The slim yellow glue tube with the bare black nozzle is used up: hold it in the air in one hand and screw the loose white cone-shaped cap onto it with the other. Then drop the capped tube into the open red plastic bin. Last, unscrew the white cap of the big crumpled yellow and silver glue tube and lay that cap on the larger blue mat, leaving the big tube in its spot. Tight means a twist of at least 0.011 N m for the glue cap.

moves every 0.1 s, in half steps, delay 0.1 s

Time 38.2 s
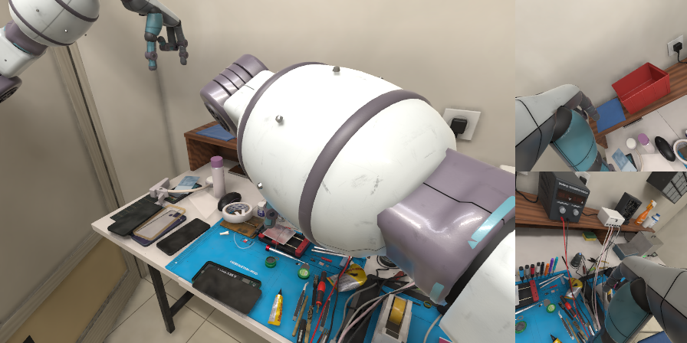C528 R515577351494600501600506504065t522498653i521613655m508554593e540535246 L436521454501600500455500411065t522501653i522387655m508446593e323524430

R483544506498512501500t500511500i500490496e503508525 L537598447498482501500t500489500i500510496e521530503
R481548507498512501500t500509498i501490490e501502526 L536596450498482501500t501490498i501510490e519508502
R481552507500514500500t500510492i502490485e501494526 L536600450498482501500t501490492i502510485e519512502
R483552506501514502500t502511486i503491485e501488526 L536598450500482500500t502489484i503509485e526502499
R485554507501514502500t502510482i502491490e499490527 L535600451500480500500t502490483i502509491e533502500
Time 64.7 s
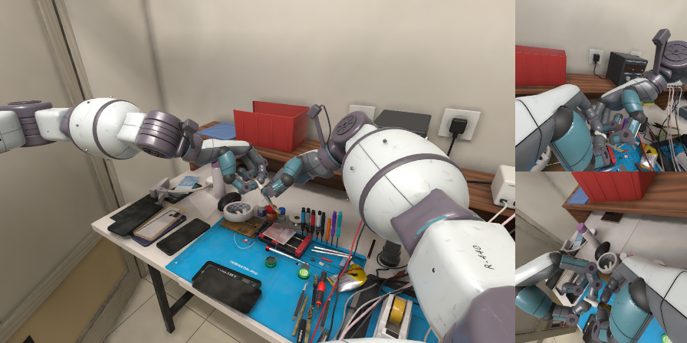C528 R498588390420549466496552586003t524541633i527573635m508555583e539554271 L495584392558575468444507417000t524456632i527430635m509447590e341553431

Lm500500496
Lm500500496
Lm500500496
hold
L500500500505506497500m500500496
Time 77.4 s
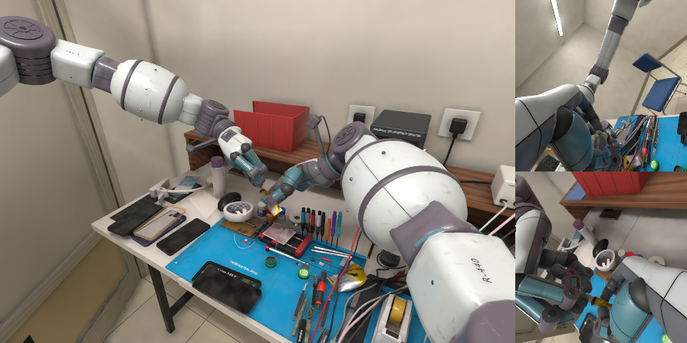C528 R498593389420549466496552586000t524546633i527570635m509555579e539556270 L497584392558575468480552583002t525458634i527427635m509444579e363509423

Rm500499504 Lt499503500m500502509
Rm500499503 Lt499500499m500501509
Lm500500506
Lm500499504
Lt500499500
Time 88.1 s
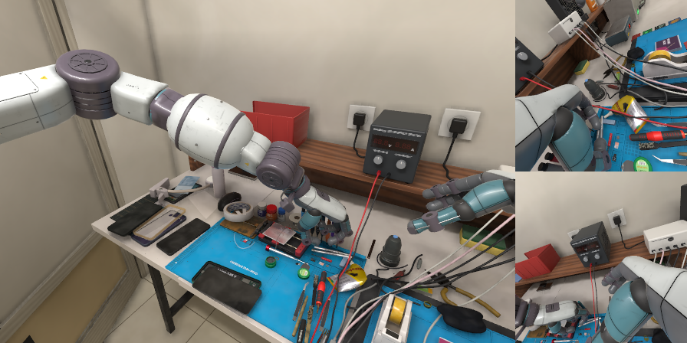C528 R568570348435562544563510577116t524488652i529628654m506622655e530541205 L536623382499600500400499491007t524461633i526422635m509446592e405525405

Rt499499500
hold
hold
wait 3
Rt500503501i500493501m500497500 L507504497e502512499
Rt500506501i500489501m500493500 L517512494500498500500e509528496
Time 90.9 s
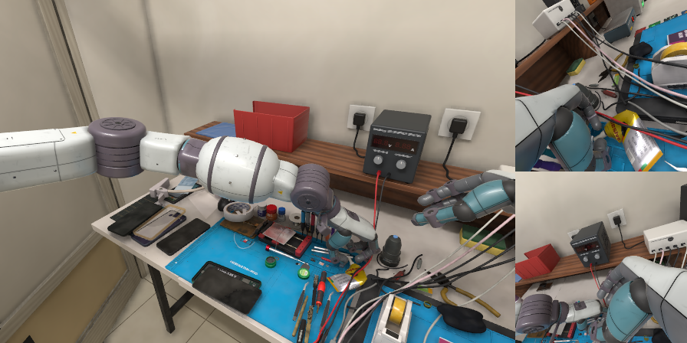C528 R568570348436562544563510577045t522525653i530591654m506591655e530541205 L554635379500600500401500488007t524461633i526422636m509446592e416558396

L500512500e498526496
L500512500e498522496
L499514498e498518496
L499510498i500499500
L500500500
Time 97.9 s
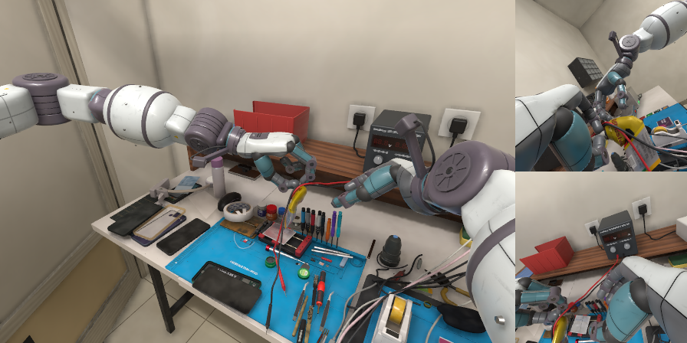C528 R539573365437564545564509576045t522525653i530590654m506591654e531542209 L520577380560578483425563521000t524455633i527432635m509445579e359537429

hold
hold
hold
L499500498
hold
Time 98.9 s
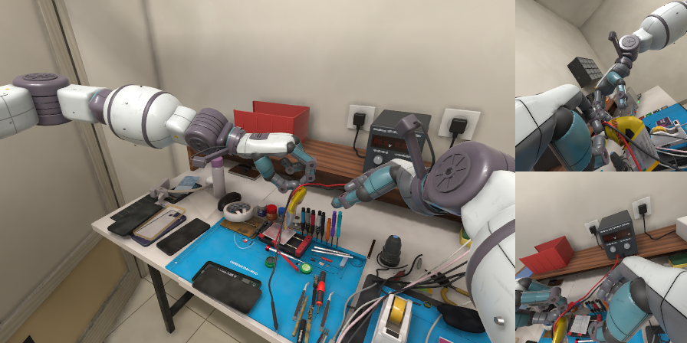C528 R539573366437564545564509576045t522525653i530590654m506591654e532542209 L520577379560578482425563521000t524455633i527432635m509445579e360537429

hold
hold
hold
hold
hold
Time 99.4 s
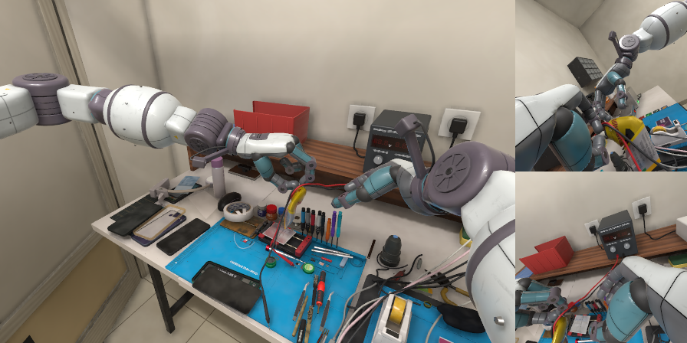C528 R539573366437564545564509576045t522525653i530590654m506591654e532542209 L520577380560578482425563521000t524455633i527432635m509445579e359537429

hold
hold
hold
hold
hold
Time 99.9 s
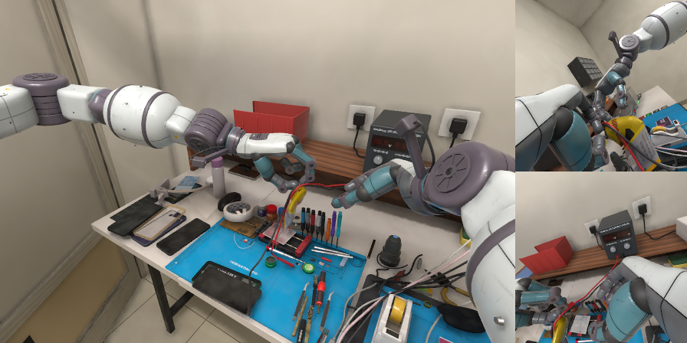C528 R539573366437564545564509576045t522525653i530590654m506591654e532542209 L520577380560578482425563521000t524455633i527432635m509445579e359537429

hold
hold
hold
hold
hold
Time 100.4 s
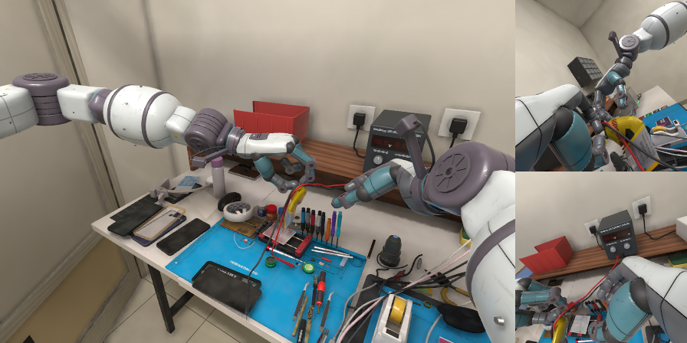C528 R539573366437564545564509576045t522525653i530590654m506591654e532542209 L520577380560578482425563521000t524455633i527432635m509445579e359537429

hold
hold
hold
hold
hold
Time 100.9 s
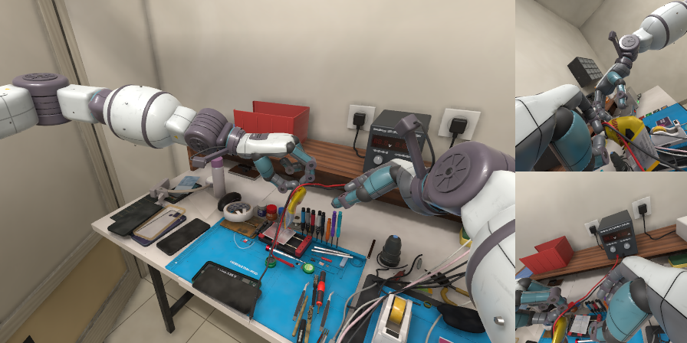C528 R539573366437564545564509576045t522525653i530590654m506591654e532542209 L520577380560578482425563521000t524455633i527432635m509445579e359537429

hold
hold
hold
hold
hold
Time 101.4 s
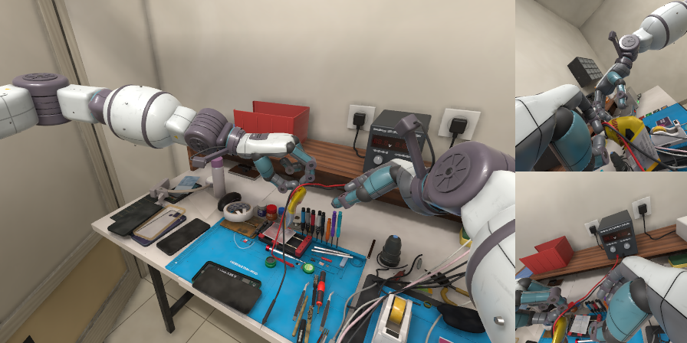C528 R539573366437564545564509576045t522525653i530590654m506591654e532542209 L520577380560578482425563521000t524455633i527432635m509445579e359537429

hold
hold
hold
hold
hold
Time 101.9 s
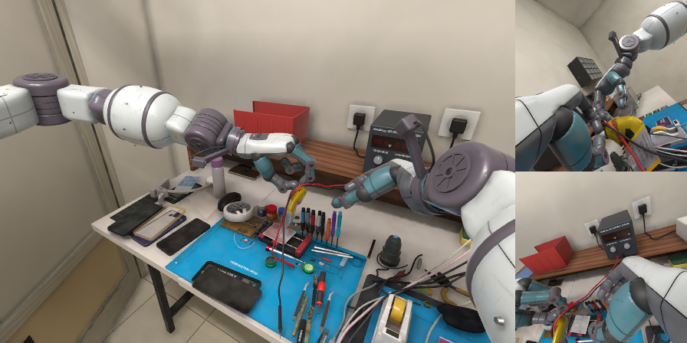C528 R539573366437564545564509576045t522525653i530590654m506591654e532542209 L520577380560578482425563521000t524455633i527432635m509445579e359537429

hold
hold
hold
hold
hold
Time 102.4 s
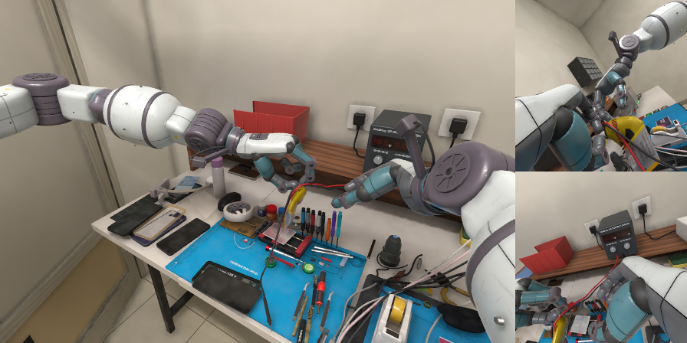C528 R539573366437564545564509576045t522525653i530590654m506591654e532542209 L520577380560578482425563521000t524455633i527432635m509445579e359537429

hold
hold
hold
hold
hold
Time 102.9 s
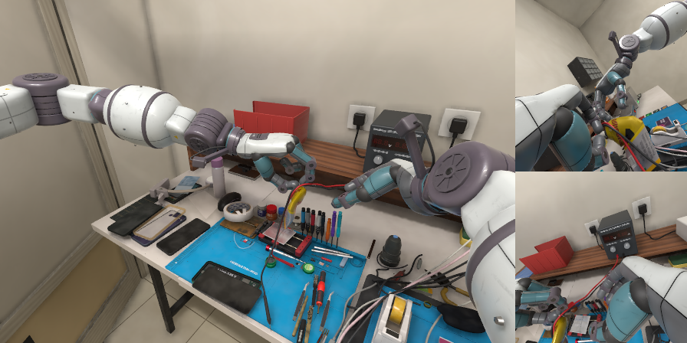C528 R539573366437564545564509576045t522525653i530590654m506591654e532542209 L520577380560578482425563521000t524455633i527432635m509445579e359537429

hold
hold
hold
hold
hold
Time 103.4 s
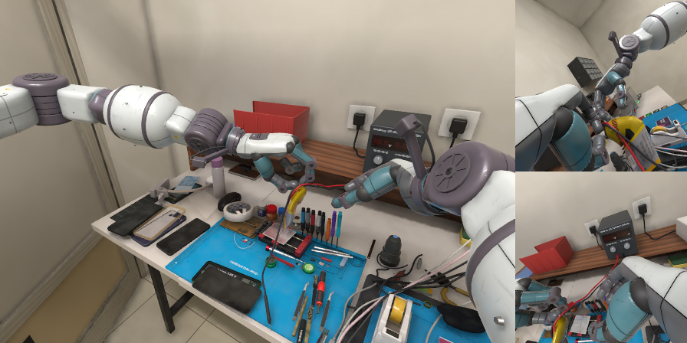C528 R539573366437564545564509576045t522525653i530590654m506591654e532542209 L520577380560578482425563521000t524455633i527432635m509445579e359537429

hold
hold
hold
hold
R504500505495508504500
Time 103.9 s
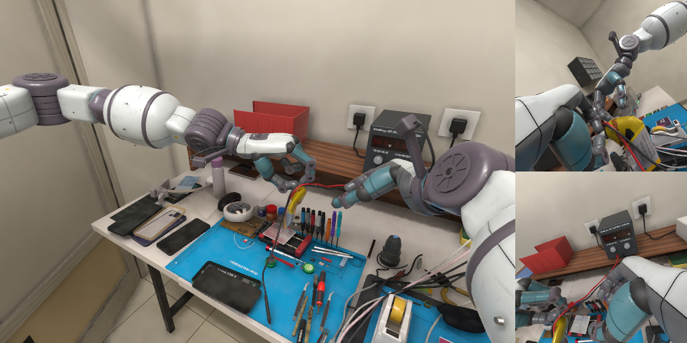C528 R539573366437564545564509576045t522525653i530590654m506591654e532542209 L520577380560578482425563521000t524455633i527432635m509445579e359537429

R511498510486514509500
R517498518474526516500e514492535
R524498528464536521500e520486553
R524500537456544525500
R522502543453546526500
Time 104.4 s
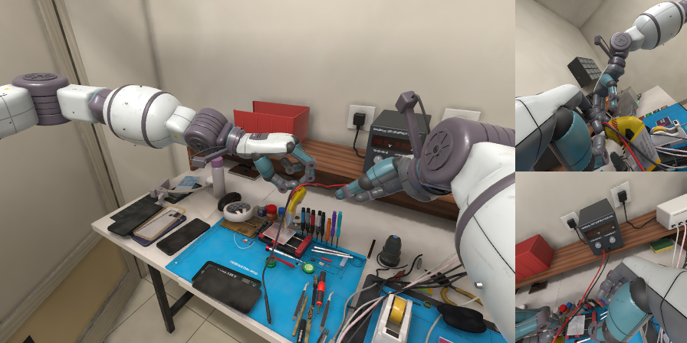C528 R544573370438564545575532558045t522525653i530590654m506591654e534541215 L520577379560578482425563521000t524455633i527432635m509445579e359537429

R518506544451546527500
R517508545448546526500
R513510547448548526500e519472621
R509510549450548525500e512468627
R505512548452544524500e505474621
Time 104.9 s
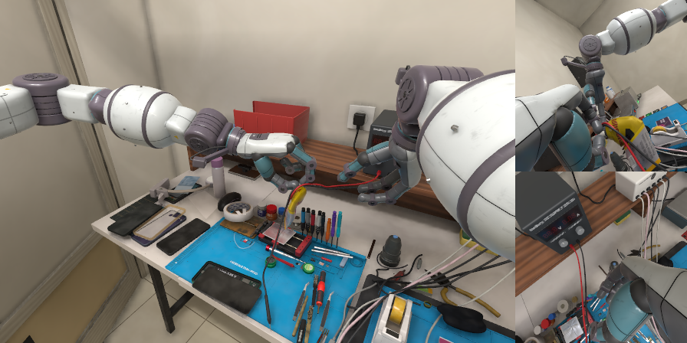C528 R548575381439567543575566503045t522525653i530590654m506591654e540537240 L520577379560578482425563521000t524455633i527432635m509445579e359537429

R501516546456540525500e500478619 L500498500
R493524538465532519500e497492598
R486522533476520511500e495492571
R478528523487510506500e496502539
R474526521
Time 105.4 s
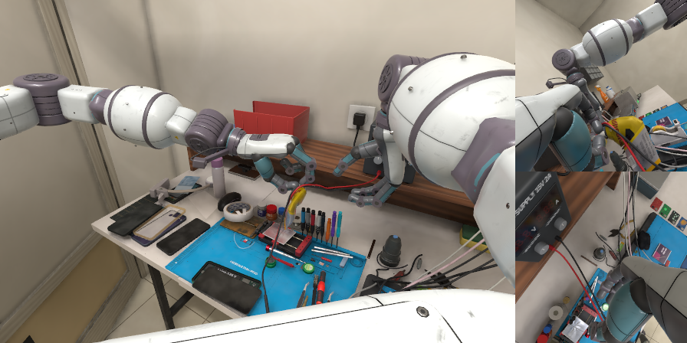C528 R547581391439569540558573464045t522525653i530590654m506591654e540533266 L520577380560578482425563521000t524455633i527432635m509445579e359537429

R473532517
R473532517
R473532517
R474528516
R482520513
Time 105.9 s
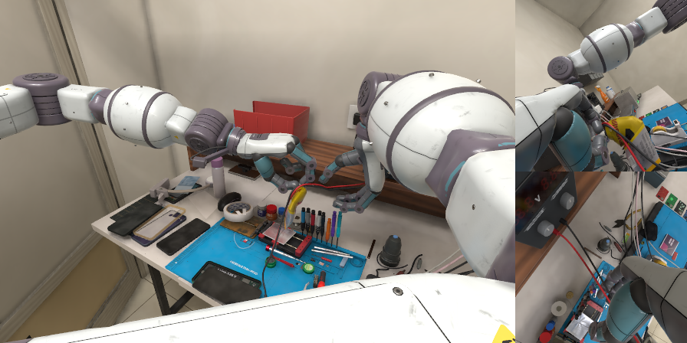C528 R540588395439569540558573463045t522525653i530590654m506591654e539535270 L520577380560578482425563521000t524455633i527432635m509445579e359537429

R488512508
R495506503
hold
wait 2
R500500500t500503500i500497500m500497500
Rt500504500i500496500m500496500
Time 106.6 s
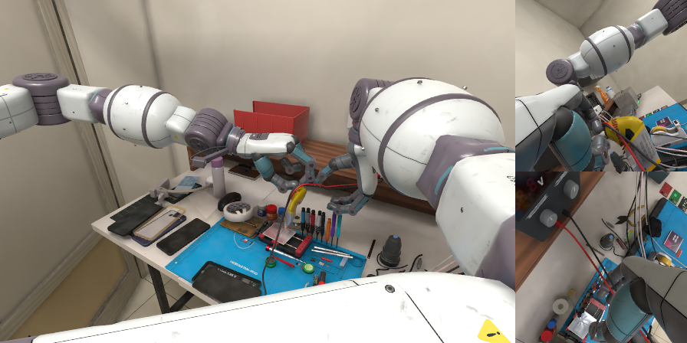C528 R538591397439569540558573463045t522525653i530590654m506591654e539537271 L520577380560578482425563521000t524455633i527432635m509445579e359537429

Rt500504500i500496500m500496500
Rt500504500i500496500m500496500
Ri500496500m500496500
Rt500503500i500496500m500496500
Rt500503500i500496500m500496500
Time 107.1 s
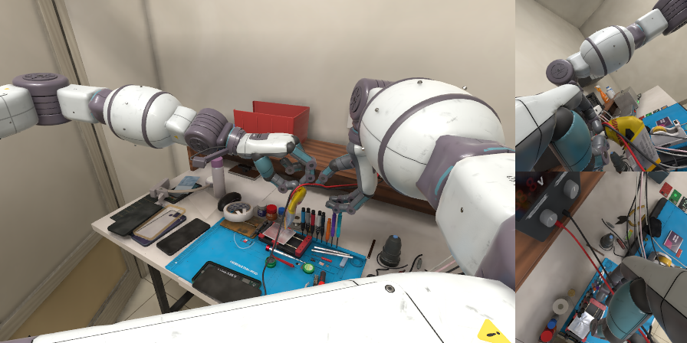C528 R538591397439569540558573463032t522531653i530584654m506584654e539537272 L520577380560578482425563521000t524455633i527432635m509445579e359537429

Rt499504500i500496500m500496500
Ri500496500m500496500
Rt500504500i500496500m500496500
Rt500504500i500496500m500496500
Rt500504500i500495500m500496500
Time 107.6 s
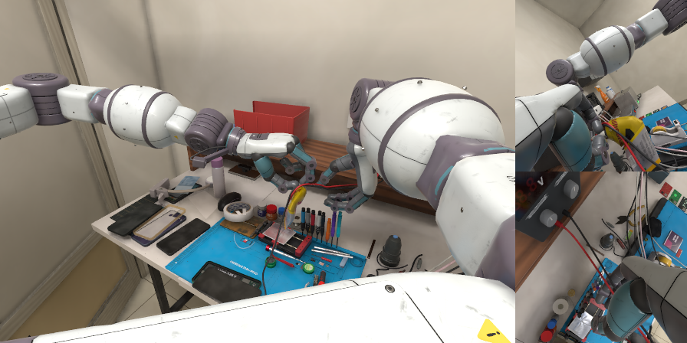C528 R538591397439569540558573463021t521536653i530578654m506578654e539537272 L520577380560578482425563521000t524455633i527432635m509445579e359537429

Rt500504500i500495500m500496500
Rt500504500i500495500m500496500
Rt500504500i500495500m500496500
Rt500504500i500495500m500496500
Rt500504500i500495500m500496500
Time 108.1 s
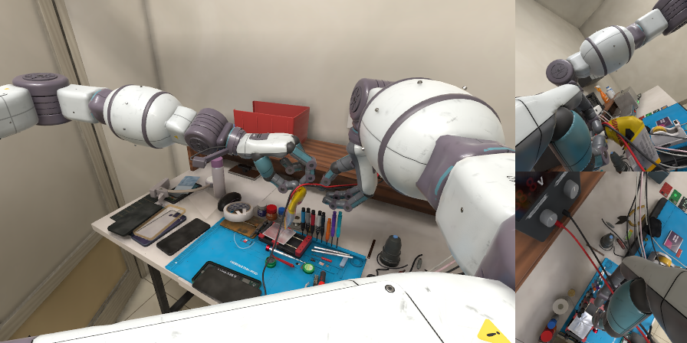C528 R538591397439569540558573463008t522542653i530570655m506572654e539537272 L520577380560578482425563521000t524455633i527432635m509445579e359537429

Rt500504500i500495500m500496500
Rt500504500i500494500m500496500
Rt500504500i500494499m500496500
Rt500504500i500495499m500496500
Rt500505500m500495500
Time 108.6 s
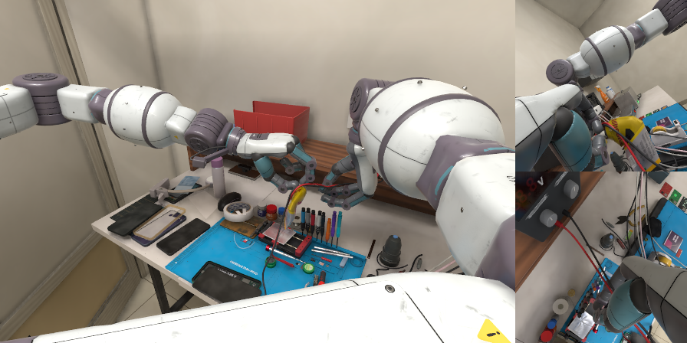C528 R538591397439569540558573463000t522547653i530563655m506566654e539537272 L520577379560578482425563521000t524455633i527432635m509445579e359537429

Rt500506500m500495500
Rt500506499
Rt500504499i500496499m500499500
Rt501508497i499493498m500499499
Rt501512496i499490497m500498499
Rt501515495i499489496m500497498
R502496495
R505492491
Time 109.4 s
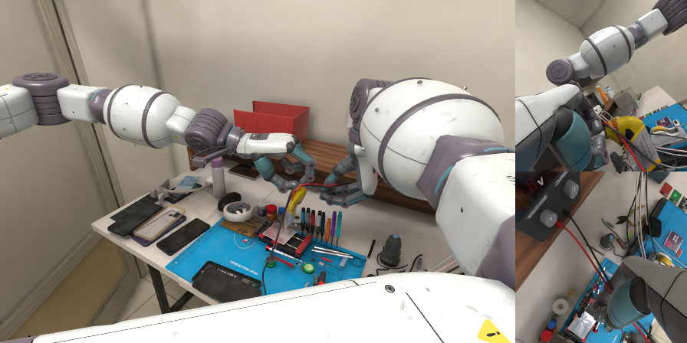C528 R538591397439569540558573463000t521550654i530563655m506560654e539537272 L520577380560578482425563521000t524455633i527432635m509445579e359537429

R510484484
R510480480
R513478476499500498500
R514478474
R514476474
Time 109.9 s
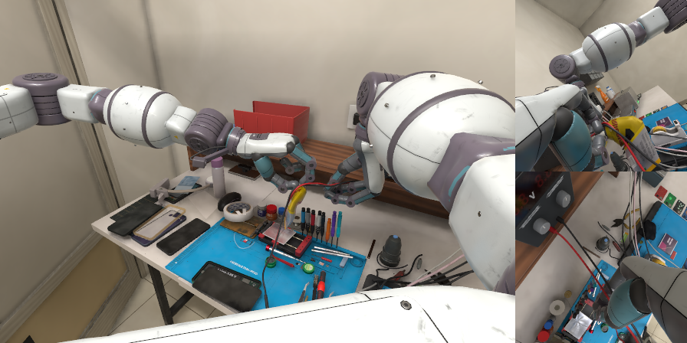C528 R540587393440569540558572463000t521550654i530562655m506560654e540536268 L520577380560578482425563521000t524455633i527432635m509445579e359537429

R512476473
R510478473
R506480471498498501500e501490473
R501482469e501490473
R497482466e500488467
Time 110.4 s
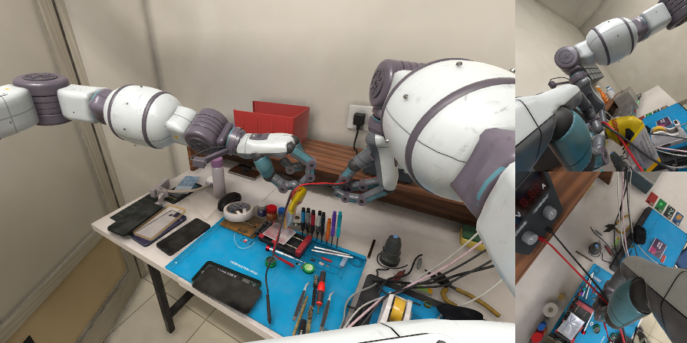C528 R543581386440569539558572462000t521550654i530563655m506560654e540534262 L520577380560578482425563521000t524455633i527432635m509445579e359537429

R497480466e500492467
R496480467
R496484467500500500500
R496480467
R493482466
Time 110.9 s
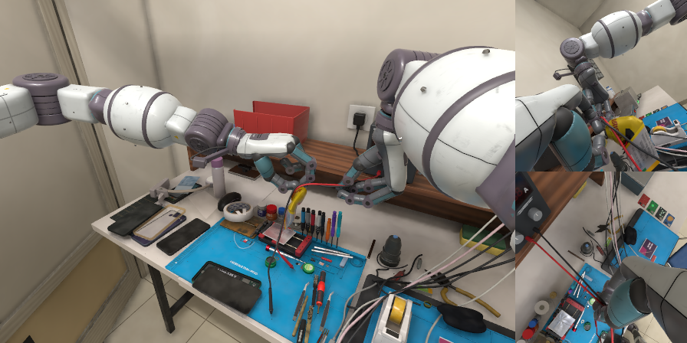C528 R543577378439569539558572462000t521550654i530563655m506560654e540532254 L520577380560578482425563521000t524455633i527431635m509445579e359537429

R488484464
R481488465
R479490464
R477492464
R477492464
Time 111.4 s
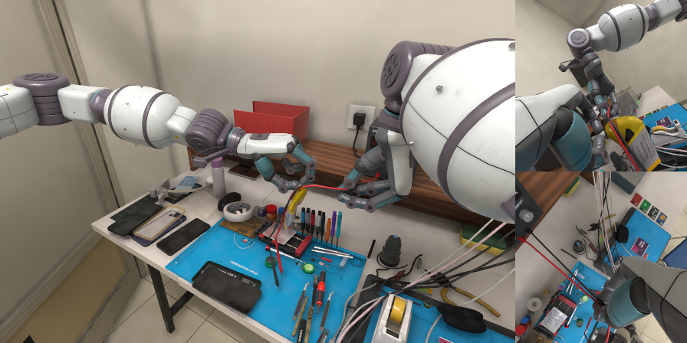C528 R540574370439569539558572462000t522551654i530563655m506560653e540532246 L520577380560578482425563521000t524455633i527432635m509445579e359537429

R478492466
R478490466
R480492467
R479494470
R485494476
